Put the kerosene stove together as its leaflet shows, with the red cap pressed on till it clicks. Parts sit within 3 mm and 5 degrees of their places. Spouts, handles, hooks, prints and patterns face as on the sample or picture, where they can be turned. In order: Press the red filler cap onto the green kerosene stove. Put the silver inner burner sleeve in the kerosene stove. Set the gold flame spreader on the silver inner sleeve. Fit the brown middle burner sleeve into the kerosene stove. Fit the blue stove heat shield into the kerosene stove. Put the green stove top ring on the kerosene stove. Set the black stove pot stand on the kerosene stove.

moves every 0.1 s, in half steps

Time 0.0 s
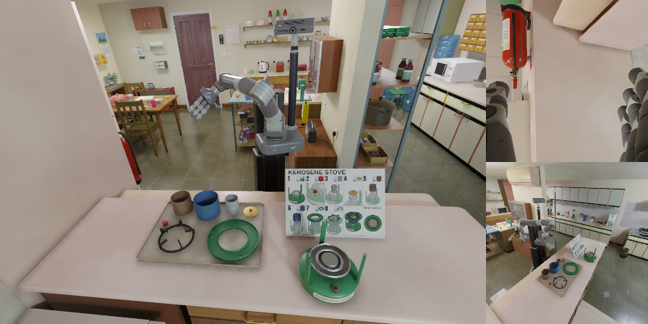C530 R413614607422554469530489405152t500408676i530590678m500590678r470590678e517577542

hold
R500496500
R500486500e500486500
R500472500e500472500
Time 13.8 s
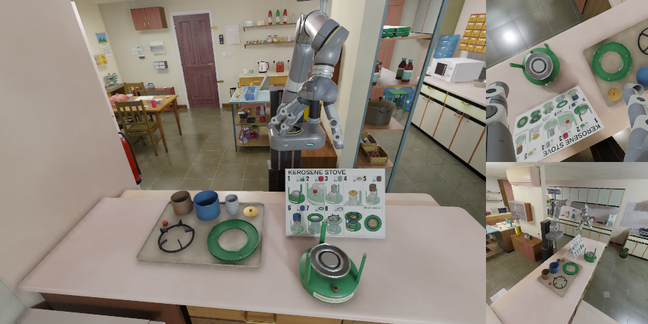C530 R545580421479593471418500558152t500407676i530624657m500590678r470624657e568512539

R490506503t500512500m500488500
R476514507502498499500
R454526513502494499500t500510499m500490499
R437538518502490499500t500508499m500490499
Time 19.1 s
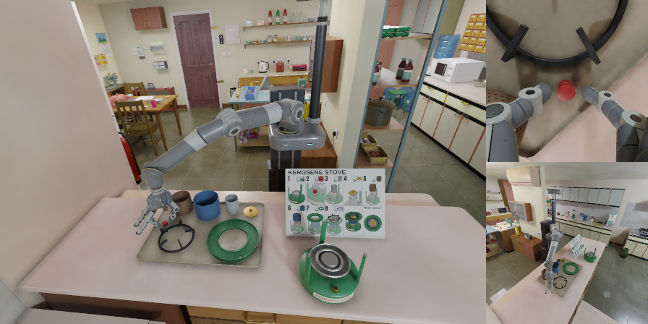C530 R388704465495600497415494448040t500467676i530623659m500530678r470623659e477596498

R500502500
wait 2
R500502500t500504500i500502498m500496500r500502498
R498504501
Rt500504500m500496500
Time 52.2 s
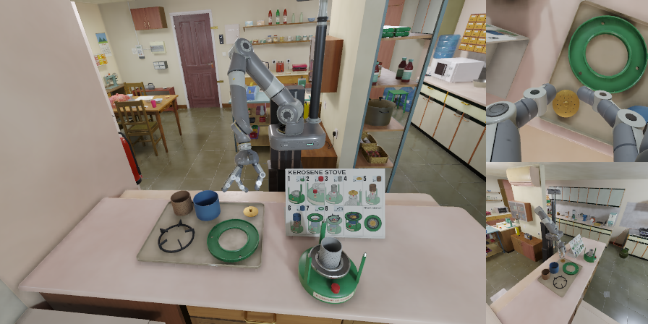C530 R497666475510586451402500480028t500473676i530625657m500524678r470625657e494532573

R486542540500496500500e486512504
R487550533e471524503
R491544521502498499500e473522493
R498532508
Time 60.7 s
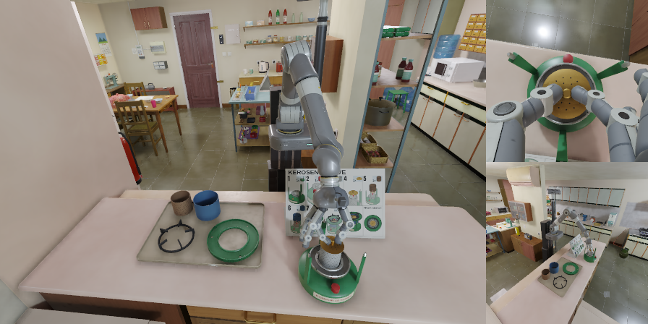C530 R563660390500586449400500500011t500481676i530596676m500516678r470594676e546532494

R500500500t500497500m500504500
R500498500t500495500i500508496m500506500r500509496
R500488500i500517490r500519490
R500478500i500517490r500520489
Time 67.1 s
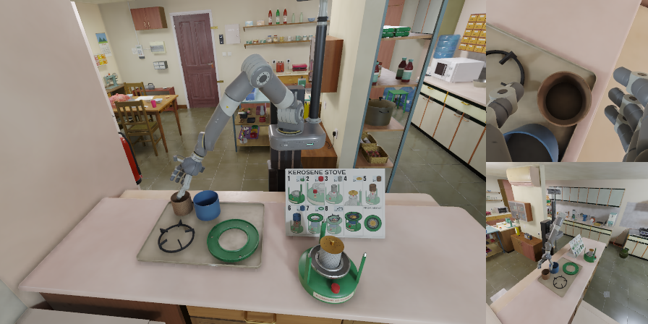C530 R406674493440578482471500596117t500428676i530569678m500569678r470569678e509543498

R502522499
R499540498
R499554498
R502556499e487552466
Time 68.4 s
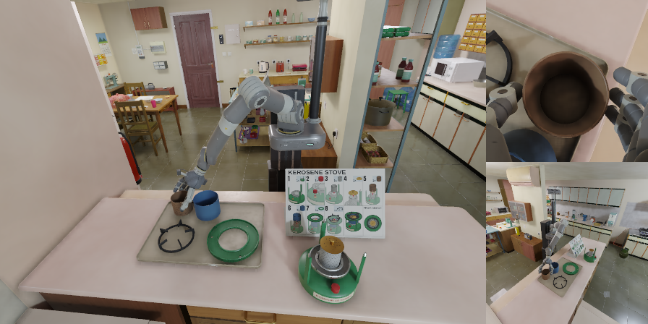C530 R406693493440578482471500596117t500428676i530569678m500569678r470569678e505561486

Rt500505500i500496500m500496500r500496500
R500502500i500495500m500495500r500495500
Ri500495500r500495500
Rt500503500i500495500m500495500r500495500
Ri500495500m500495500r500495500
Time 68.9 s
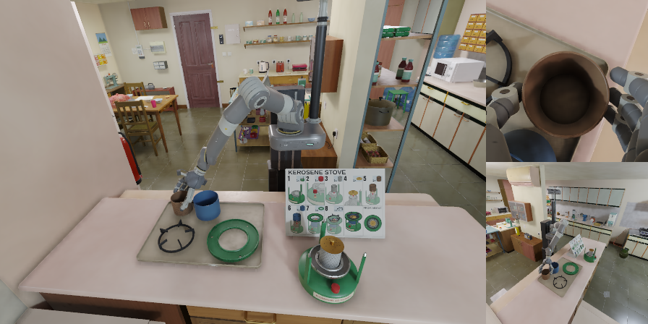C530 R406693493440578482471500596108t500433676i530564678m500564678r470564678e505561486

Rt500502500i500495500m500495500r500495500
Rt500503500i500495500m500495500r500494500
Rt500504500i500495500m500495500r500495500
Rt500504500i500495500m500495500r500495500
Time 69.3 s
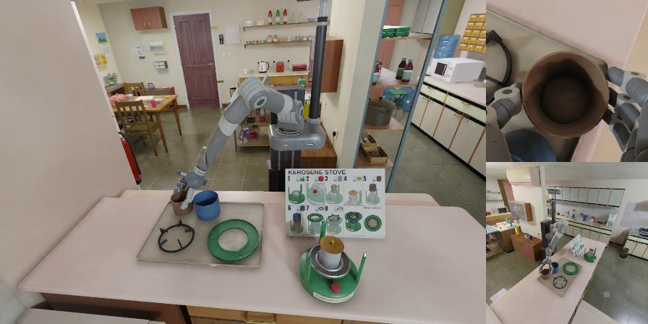C530 R406693493440578482471500596100t500435676i530558678m500559678r470557678e505561486

Rt500500499i500495500m500499500r500495500
Rt500499500i500495500r500495500
Ri500495500r500495500
Ri500495500r500495500
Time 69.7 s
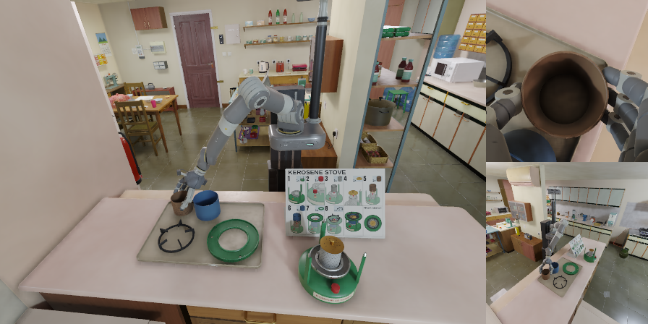C530 R406693493440578482471500596101t500434676i530552678m500558678r470553678e505561486

Ri500495500r500500501
Ri500495500r500501500
Rt500508500i500499500m500498500r500498500
Rt500515500i500497500m500495500r500494500
Rt500520500i500493500m500492500r500492500
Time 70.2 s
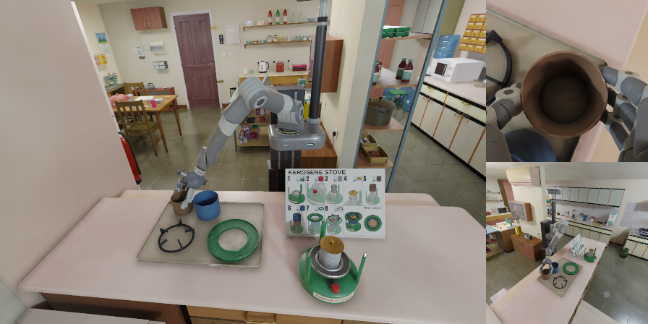C530 R406693493440578482471500596098t500436676i530551678m500557678r470552678e505561486

Rt500519499i500491499m500492500r500490499
Ri500489499m500491500r500489499
Rt500518500
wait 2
R500490500
R500478500
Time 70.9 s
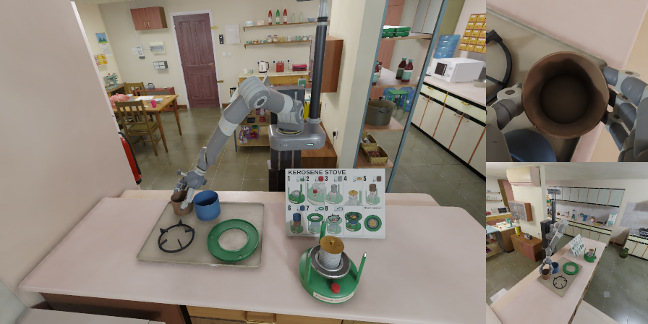C530 R406692493440578482471500596096t500437676i530551678m500557678r470552678e505561486

R501458502
R503440501
R502418499500498500500e517424550
R507404496500496500500e523410568
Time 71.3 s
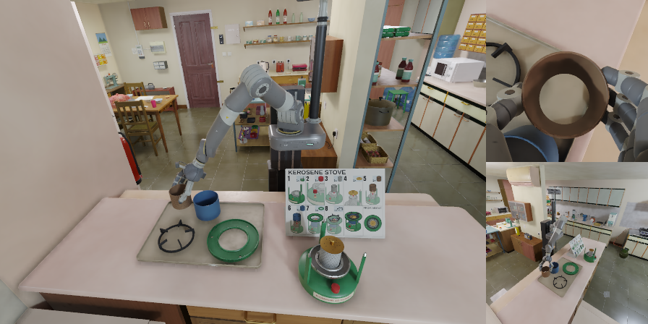C530 R406680493440578481470500595096t500437676i530551678m500557678r470552678e509549493

R523404487500492500500e535412570
R541414474500490500500e547420565
R559428459500488500500e555432551
R572444452500486500500
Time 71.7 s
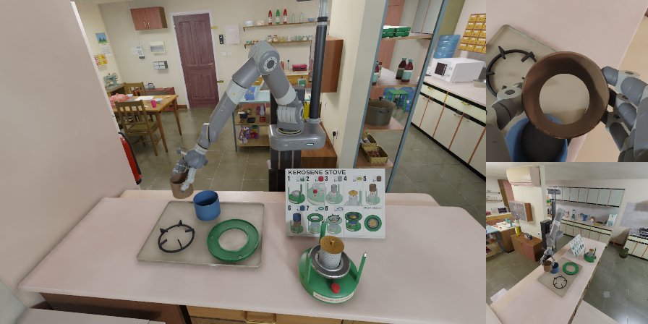C530 R415660487441578477463500593096t500437676i530551678m500557678r470552678e519531506

R578458448499484498500
R584470445499484498500
R585478447500484500500
R585482444500484500500
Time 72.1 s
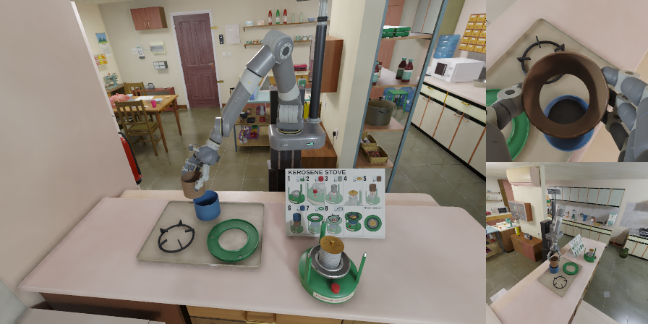C530 R433653475445578470452500588096t500437676i530551678m500557678r470552678e533523511

R585484444500484500500
R585486444500482500500
R585486444499482498500
R586488446499482498500e537484527
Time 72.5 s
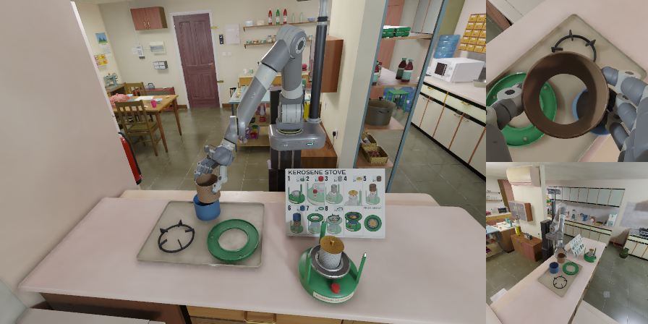C530 R453649463449578463441500581096t500437676i530551678m500557678r470552678e545519514

R584486445500480500500
R585486444500480500500
R585486444500480500500
R585486444500480500500
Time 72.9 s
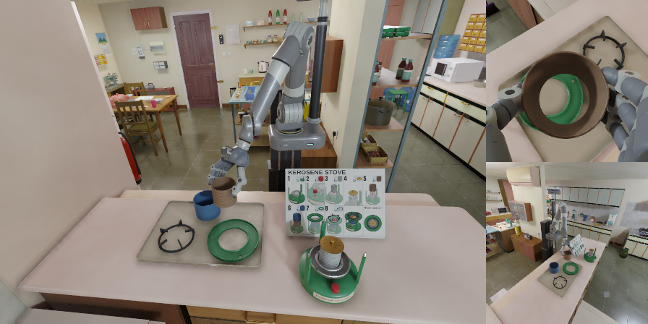C530 R472646450455578456429500571096t500437676i530551678m500557678r470552678e554517518

R585486447499480498500
R585486444499480498500
R585486444500480500500
R585486444500480500500
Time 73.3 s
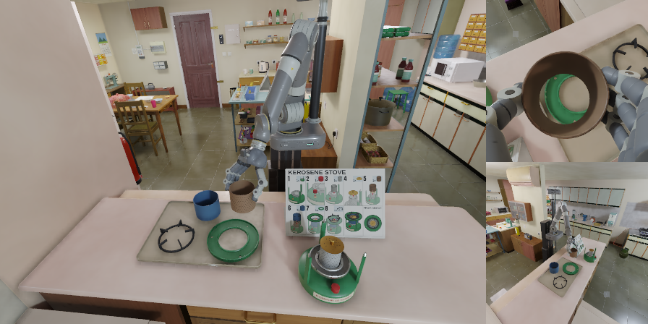C530 R491643437463578449420500559096t500437676i530551678m500557678r470552678e560516522

R585486444500480500500
R585486444499480498500
R585486447499480498500
R584484445500482500500
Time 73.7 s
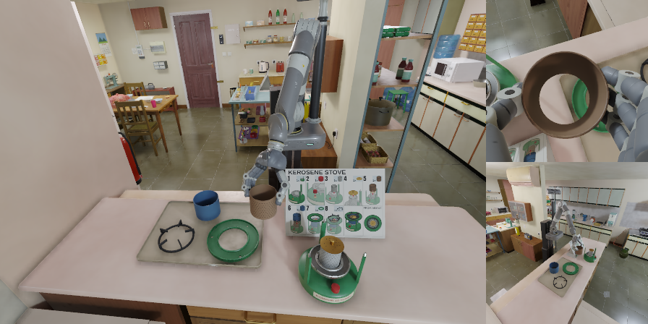C530 R511640424471578444412500547096t500437676i530551678m500557678r470552678e562515524

R585486444500482500500
R585486444499482498500
R584486445499482498500
R584486445500482500500
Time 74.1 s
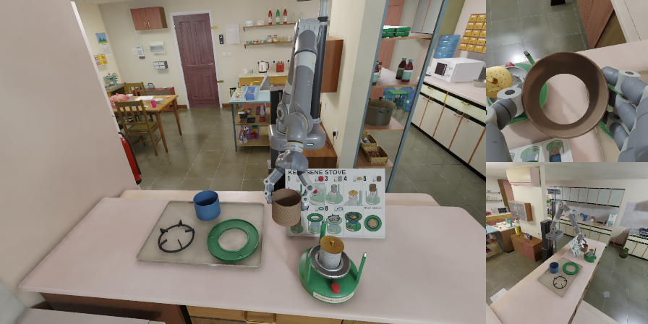C530 R530637412478578441406500534096t500437676i530551678m500557678r470552678e562515523

R586488446500484500500
R587488443499484498500
R585492444499486498500
R582498446499488498500
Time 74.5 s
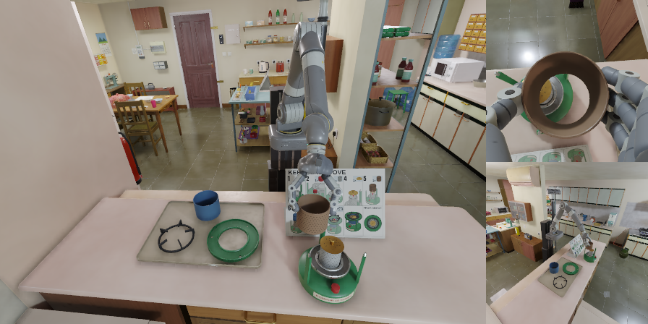C530 R549635399485578439403500523096t500437676i530551678m500557678r470552678e562518517

R576506452500488500500
R562516460500490500500
R537520476499494498500
R514518492499496498500
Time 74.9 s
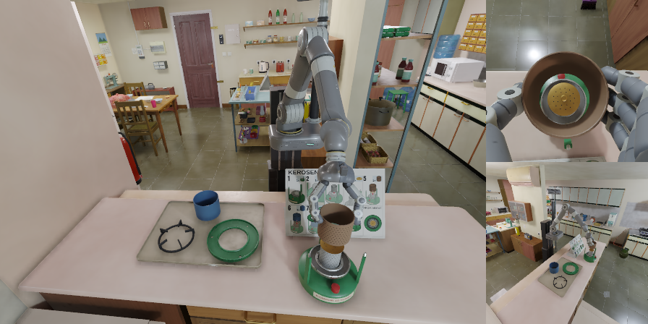C530 R563638390489578439401500517096t500437676i530551678m500557678r470552678e565522510

R503508498
hold
R498500501
R498500501
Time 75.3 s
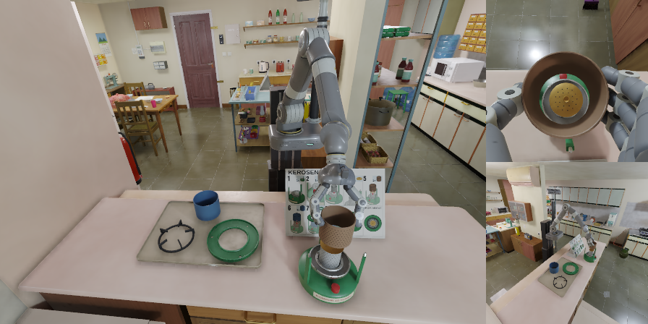C530 R564639390490578438401500516096t500437676i530551678m500557678r470552678e566522509

hold
hold
R498510501
R498522501
R498542501
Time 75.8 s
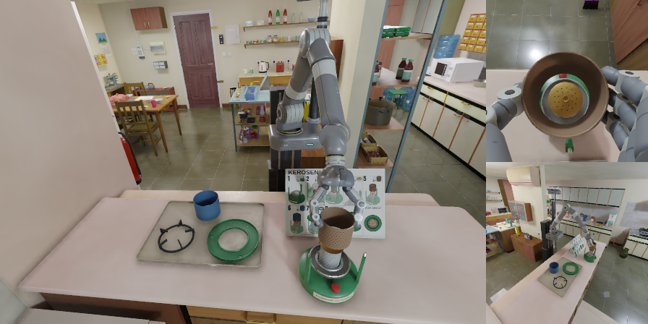C530 R563642390491578438401500516096t500437676i530551678m500557678r470552678e567523508

R497558502498500501500
R497570502
R500572500
R500566500
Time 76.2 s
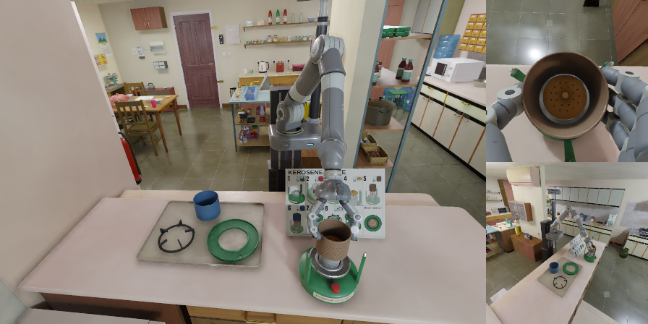C530 R563657390490578438401500516096t500437676i530551678m500557678r470552678e579531500

R500558500
R498542501
R498526501
R500516500
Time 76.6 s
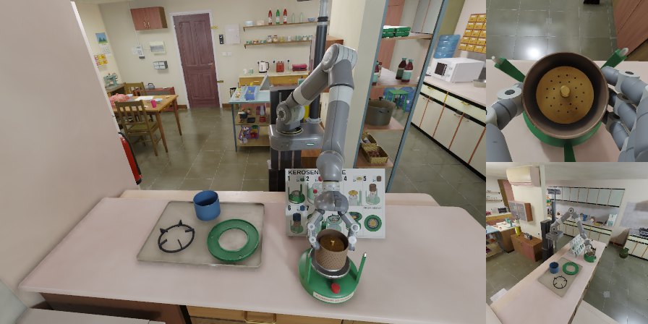C530 R563667390490578438401500516096t500437676i530551678m500557678r470552678e588539496

R499516503
R500514500
R500512500
hold
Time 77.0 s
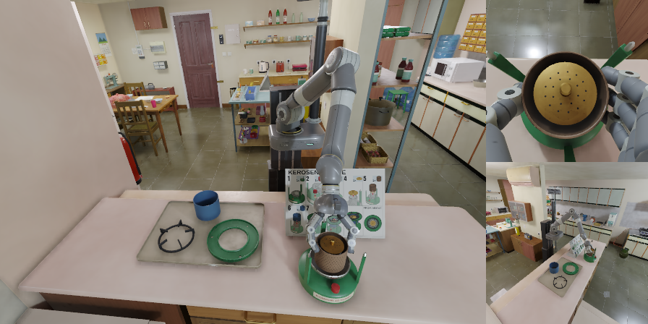C530 R563670390490578438401500516096t500437676i530551678m500557678r470552678e591541494

hold
hold
hold
R500502500t500514500i500492499m500493500r500492499
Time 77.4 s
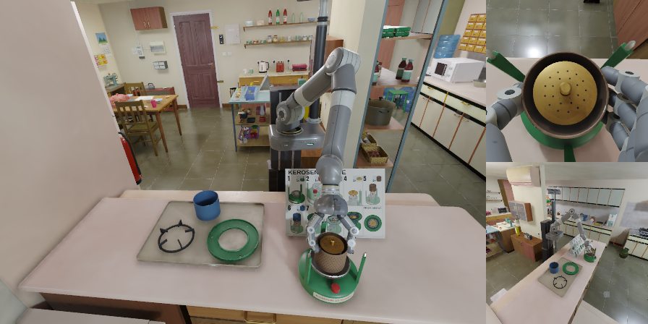C530 R563670390490578438401500516096t500437676i530551678m500557678r470552678e591541494

Rt500505500i500497500m500498500r500497500
R500502500t500499500i500501500m500501500r500501500
Rt500498500i500502500m500502500r500502500
Rt500497500i500504500m500504500r500503500
R500498500t500496500i500505500m500505500r500504500
R500484500t500488500i500516500m500511500r500515500
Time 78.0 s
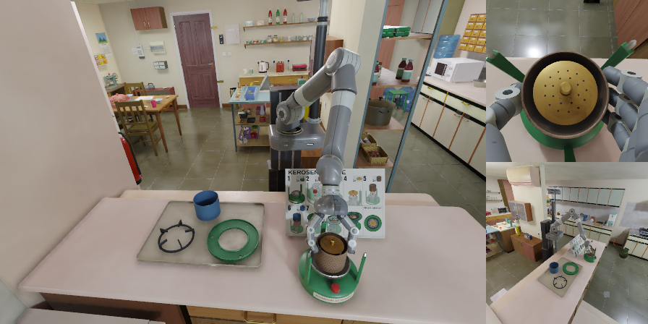C530 R563670390490578438401500516104t500434675i530555678m500561678r470555678e591542494

R498468501t500482500i500523500m500517500r500522500
R494446506500502500500t500483500m500519500
R485428511500504500500t500490500i500515500m500513500r500515500
R462430531502508499500
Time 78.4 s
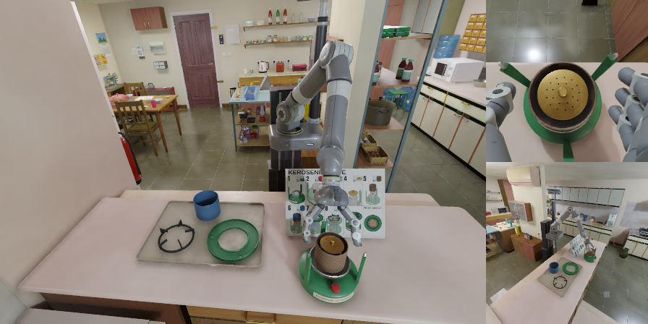C530 R561659391489577438402500517141t500416676i530578678m500581678r470577678e584533500

R437446550503510501500
R421468559502512499500
R417490564502512499500
R417506564500514500500e498488520
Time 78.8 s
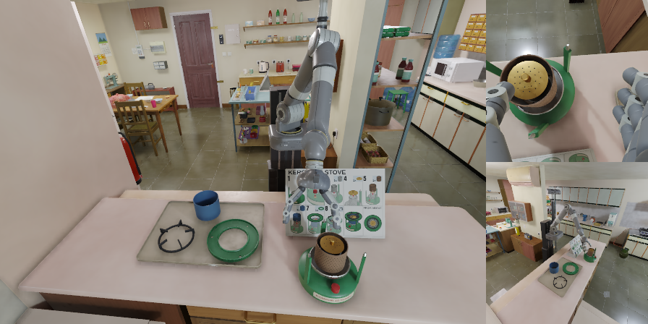C530 R545651404484578440403500526144t500415676i530582678m500583678r470582678e576524509

R417514564501514502500e504496511
R415516565503516501500e505500504
R418518566502516499500e501500497
R418520566500516500500e498502492
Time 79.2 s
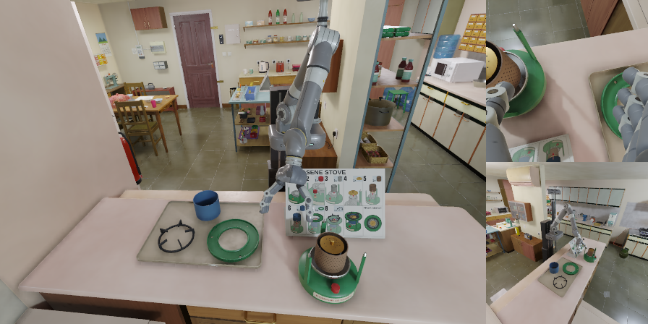C530 R526654419478579442407500536144t500415676i530582678m500583678r470582678e576523511

R415520565501518502500e496506489
R417520564503518501500e491508484
R419518563502516499500
R417518564502518499500
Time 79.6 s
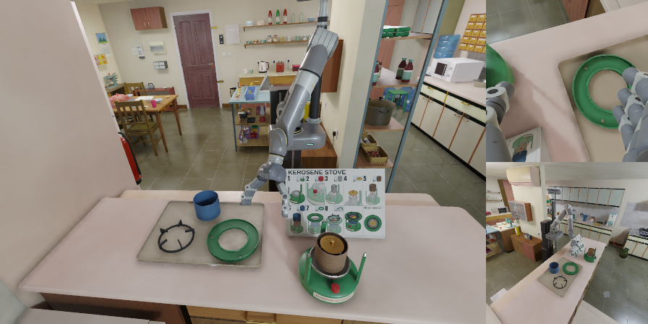C530 R508659433471579446412500548144t500415676i530582678m500583678r470582678e573525507

R415518565503518501500
R417520564501516502500
R417520564500516500500e467514471
R417518564502518499500e457512474
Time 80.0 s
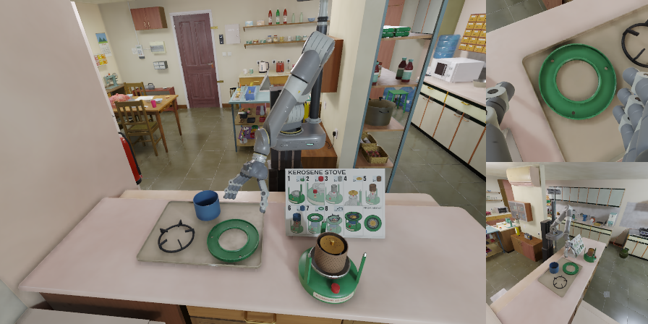C530 R491663446465579450418500558144t500415676i530582678m500583678r470582678e567528501

R416518567502518499500e454514471
R418518566500516500500e452518468
R419520563503514501500e448522470
R417518564503514501500e443522473
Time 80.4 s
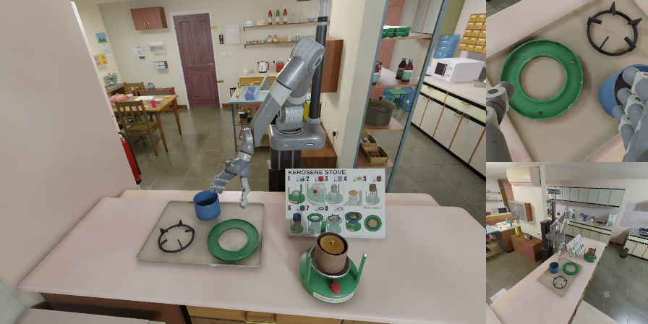C530 R470667462459580456427500569144t500415676i530582678m500582678r470582678e555531494

R417518564500514500500e437524474
R417518564500514500500
R419518563502514499500
R426516559500510500500
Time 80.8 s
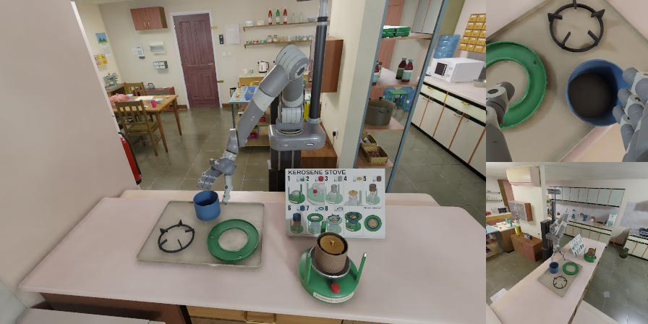C530 R451672477455581461435500576144t500415676i530582678m500582678r470582678e540537490

R437514550500508500500
R455508535
R475504521501504502500
R490502510
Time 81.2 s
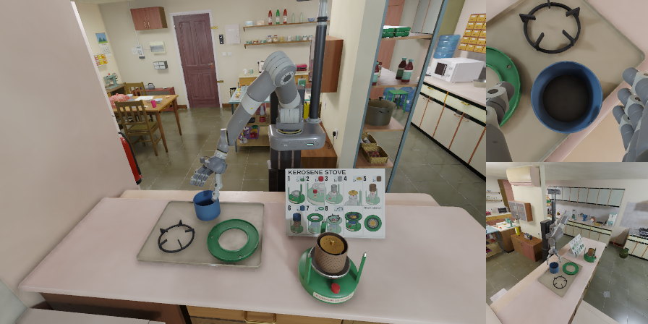C530 R441674485454581463438500578144t500415676i530582678m500582678r470582678e531541488

hold
hold
hold
R501512497
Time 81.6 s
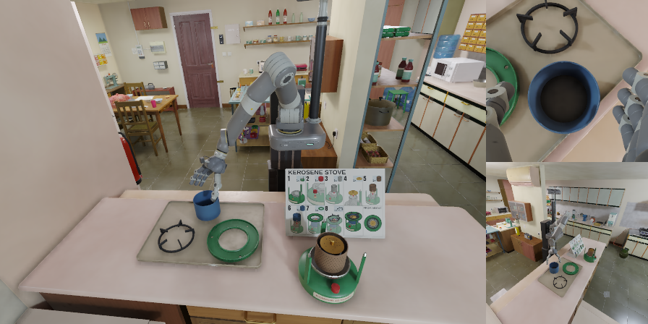C530 R440674486453580463438500579144t500415676i530582678m500583678r470582678e530542488

R501528497
R499548498502500499500
R500560500e477552467
R500552500
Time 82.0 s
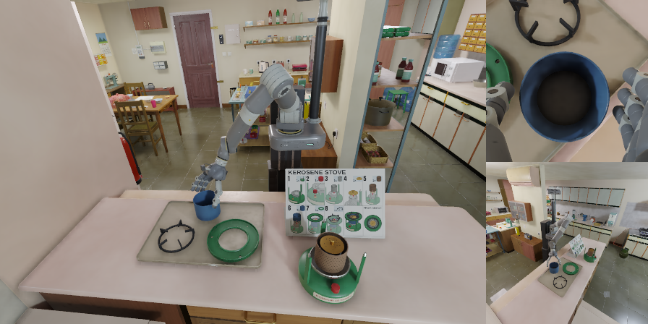C530 R440685485454581464438500579144t500415676i530582678m500582678r470582678e527551482

R502534499
R503524501
R501518502
R500510500
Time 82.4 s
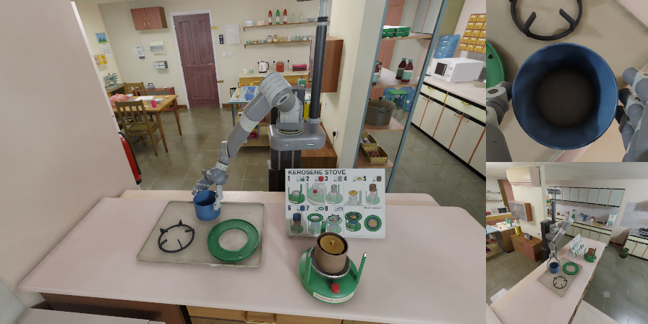C530 R440691485454581464438499579144t500415676i530582678m500583678r470582678e525557478

hold
hold
hold
hold
R500502500t500507500i500496500m500496500r500496500
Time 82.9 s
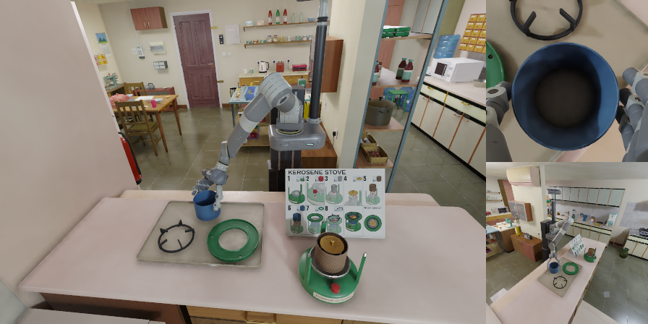C530 R440691485454581464438500579144t500415676i530582678m500582678r470582678e525557478

hold
R500502500i500496500m500496500r500496500
Ri500496500m500496500r500496500
Rt500501500m500496500
Rt500501500i500496500m500496500r500496500
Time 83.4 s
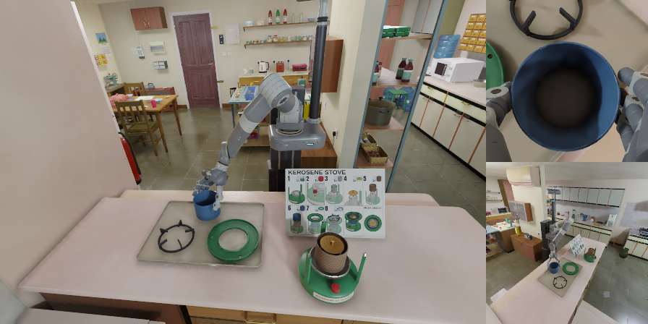C530 R440691485454581464438500579128t500423676i530574679m500574678r470574679e525558478

Rt500503500i500497500m500496500r500496500
Rt500503500i500496500m500496500
Rt500499500i500496500m500496500r500496500
Rm500501500r500496500
Ri500496500
Ri500496500r500496500
Rr500496500
Ri500496500r500496500
Ri500496500r500496500
Ri500496500r500501500
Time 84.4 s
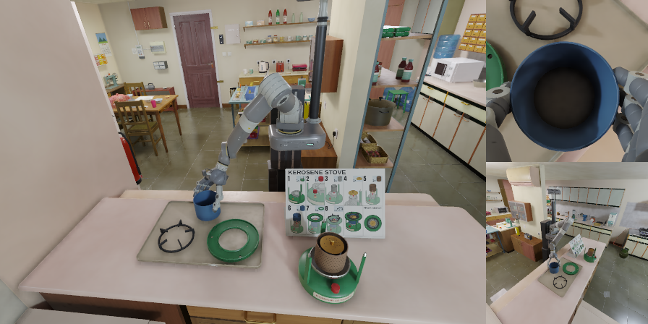C530 R440691485454581464438500579129t500421676i530566678m500573678r470566678e525558478

Rt500507501i500499500m500499500r500499500
Rt500513501i500497500m500496500r500496500
Rt500519502i500494501m500493501r500493501
Rt500518502i500491501m500493501r500491501
Rt500517501i500489500m500491501r500488500
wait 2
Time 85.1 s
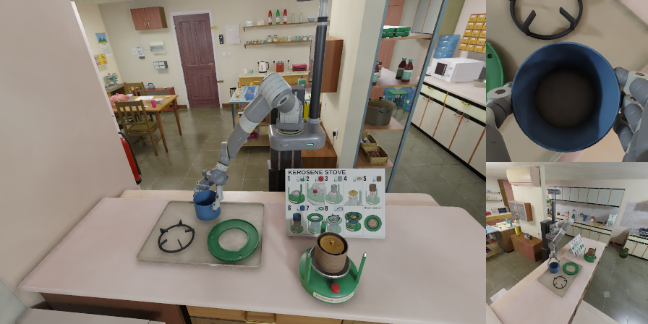C530 R440691485454581464438499579122t500425676i530566678m500571678r470566678e525558477

R500490500i500489501m500492501r500489501
R502476499
R507460496
R517446490500496500500
